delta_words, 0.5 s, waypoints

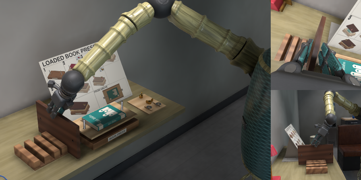R -312 960 1539, -41 82 40, 70 0 71, 30. Camera 1139, 1 49 87, 100 -3 0

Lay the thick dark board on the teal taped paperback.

R away 1 tipaway 0 close 29
